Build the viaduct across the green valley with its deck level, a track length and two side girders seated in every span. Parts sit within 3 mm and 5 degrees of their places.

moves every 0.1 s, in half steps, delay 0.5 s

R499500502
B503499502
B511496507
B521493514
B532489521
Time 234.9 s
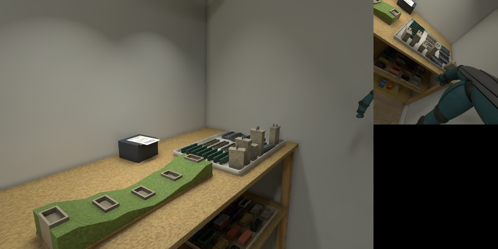C513 R630534397500600500454500589080t513490603i518589604m503590605e616468306

B542486527
B551484532
B557482536
B562481540
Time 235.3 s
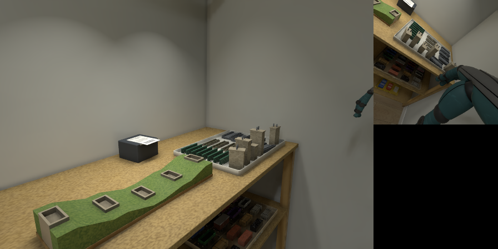C513 R628533400500600501453499588080t513490603i518589604m503590605e616468307

B565480542
B566480542
B564480541
B561481540
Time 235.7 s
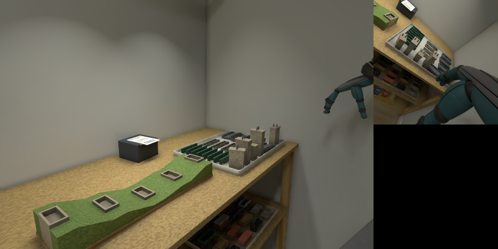C513 R616534419500600500445500584080t513490603i518589604m503590605e612468324

B556483537
B550485532
B541487526
B531489520
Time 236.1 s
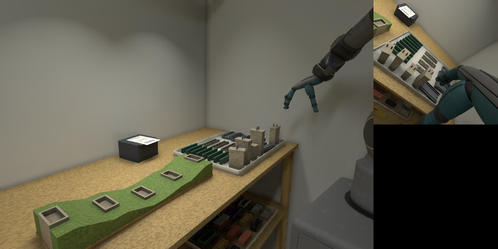C513 R596534445500600500436500577080t513490603i518589604m503590605e603468349

B520493513
R503498497 B510497506
hold
hold
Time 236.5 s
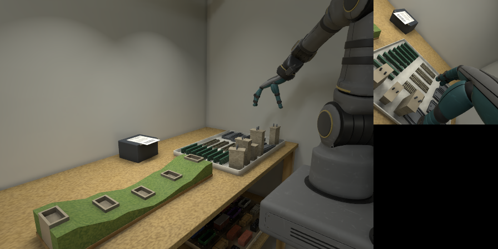C513 R576534465500600500428500570080t513490603i518589604m503590605e593468371

hold
hold
R501512507t500501501i500499501m500498500
R504528513501500501500t500507501i500493501m500493500
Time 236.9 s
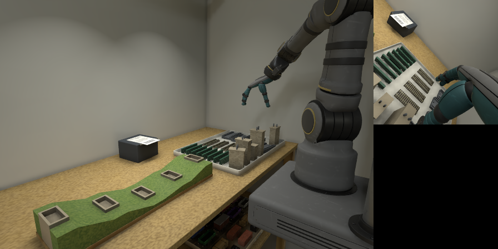C513 R569534471500600500426500567080t513490603i518589604m503590605e588468380

R507550519503500503500i500492501m500499500
R508564523504502504500t500509502i500494501m500496500
R509566521504502504500t500503500i500505499
R509558521504502504500t500503500i500505498m500495500
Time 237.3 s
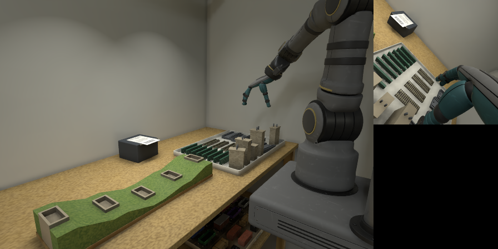C513 R570534470500600500426500567080t513490603i518589604m503590605e588468379

R507544519i500504498m500495500
R505530514i500502499m500496500
R503516509
Ri500503498
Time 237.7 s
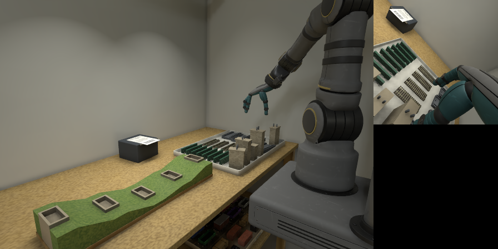C513 R571543474498600502426497567070t513498605i518577607m503585605e588467384

Rt500504500i500505499m500499500
Rt500515500i500498500m500495500
Rt500499500i500503499m500499500
Ri500501499m500501500
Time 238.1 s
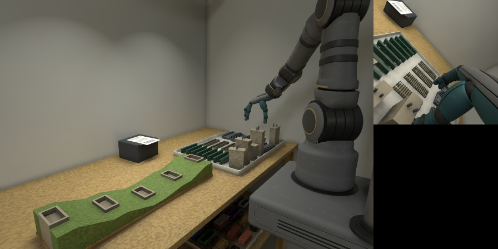C513 R572551477496600503427495568067t513500605i517579607m503579605e589468391

Ri500501499
Ri500498499
R497498503
Rt500509501i500497501m500497500
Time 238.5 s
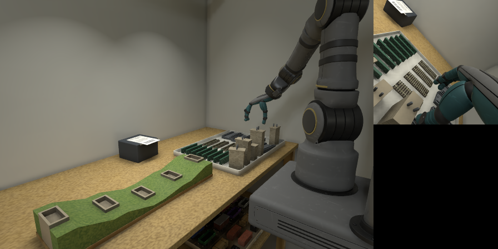C513 R572551477496600503427495568057t513508605i517579607m504576605e589468392

Rt500499500i500499500m500501500
Rm500501500
Rt500496499
hold
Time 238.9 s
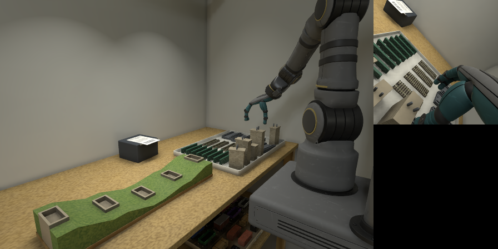C513 R572551477496600503427495568066t513500605i517579606m504578605e589468392

R502500496
R503496483500498500500
R503498475
R505504473500498500500
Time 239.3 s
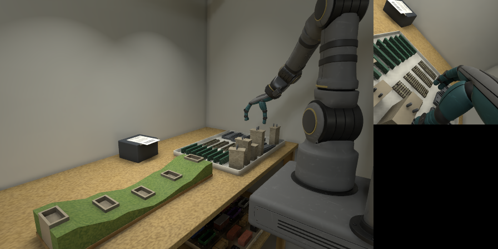C513 R572551477496600503427495568064t513501605i517578606m504578605e589468392

R502516482
R500528492
R499536499
R500542500
R501540501
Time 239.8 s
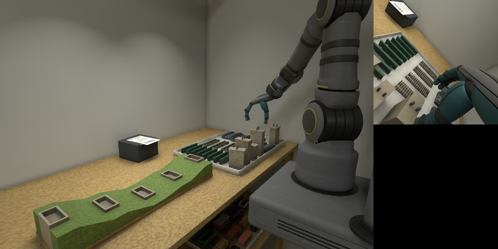C513 R572550474496600504426495567065t513500604i517578605m504578605e589467389

R501536501
R499530501
R499524501
R499516501
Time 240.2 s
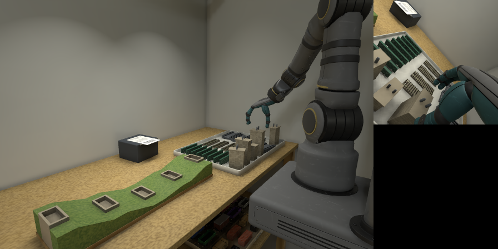C513 R573555472496600504426495567065t513500604i517578605m504578605e589467389

hold
hold
hold
Rt500503500i500498500m500497500
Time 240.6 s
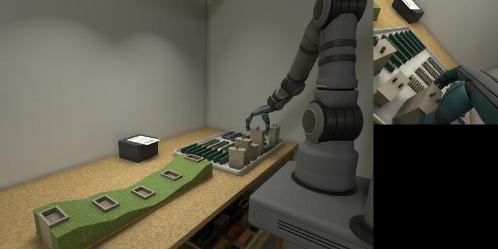C513 R573562472496600503426495567065t513500604i517578605m504578605e589468394

Rt500506500i500496500m500495500
Ri500496500m500495500
Rt500505500i500496500m500495500
Rt500505500i500496500m500495500
Rt500505500i500496500m500495500
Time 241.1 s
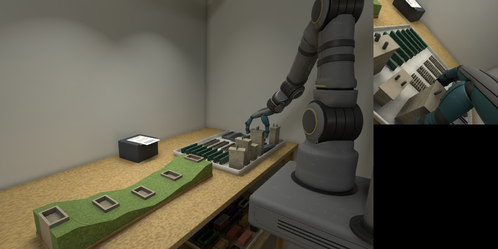C513 R573564472496600504426495567065t513500604i517578605m504578605e589468396

Rt500505500i500496500m500495500
Rt500499500i500496500m500495500
Rt500499500i500495500m500501500
Rt500506500i500498500m500499500
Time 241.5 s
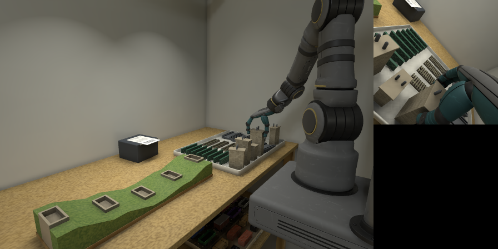C513 R573564472496600504426495567053t513507604i517573605m504572605e589468396

Rt501518498i500493499m500496499
Rt502528495i500486498m500491498
R499496501t502528494i500483497m500490498
R500482500t502528493i500481496m500488497
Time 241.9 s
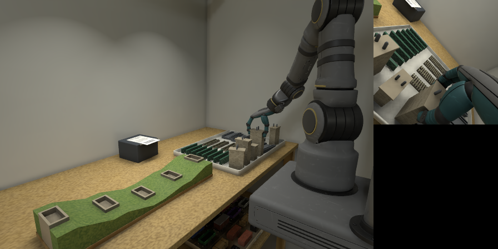C513 R573564472496600504426495567048t513508604i517569605m504568606e589468396

R497466503
R481456510
R460452519i499482497m500489498
R427458525
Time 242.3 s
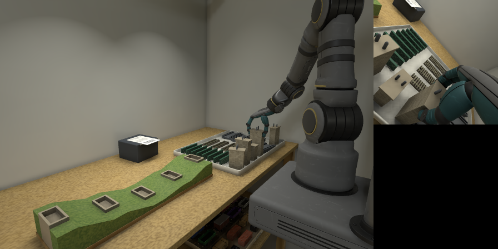C513 R573564472496600504426495567045t513511604i517568605m504568605e589468396

R402462533503498500500
R382468533
R376472527506500500500
R374474519506500500500
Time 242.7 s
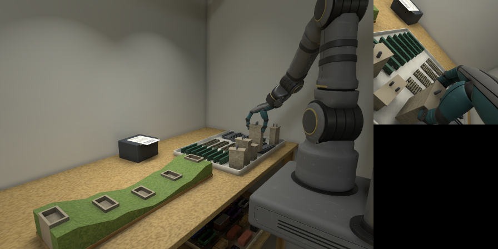C513 R571558473496600504426495567044t513511604i518567605m503568605e589468392

R374474510506500500500
R373474500504500499500
R373474489504500499500
R375476476506500500500
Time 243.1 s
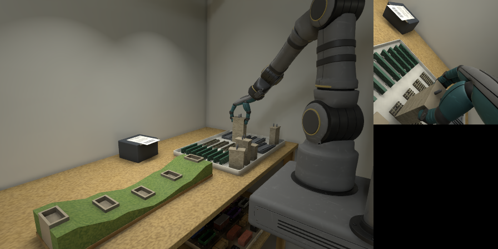C513 R553551478497600504425495566044t513511604i517568605m503568605e587468393

R378478462506500500500
R384480448506500500500
R392482434506500500500
R403486422506500500500
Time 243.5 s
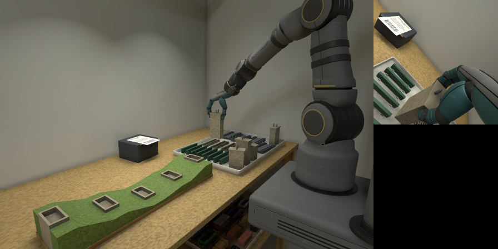C513 R530547480498600507425494566044t513511604i517568605m503568605e584468397

R411486410506500500500t501528494i500482497
R421490401
R430494392504500499500
R442498387504500499500
